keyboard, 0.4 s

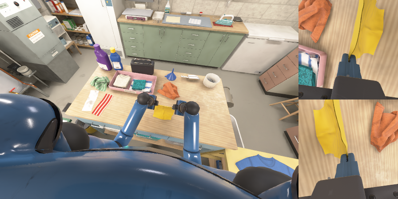R 188 663 338, -15 88 46, 21 -42 88, 2. L 46 665 374, 34 87 35, -20 43 -88, 2. Base. Camera 850, 0 85 53, 100 0 0

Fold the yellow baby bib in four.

R> d7 f18 w31 k4 j1 x2 L> d7 f18 w31 k4 j1 x2
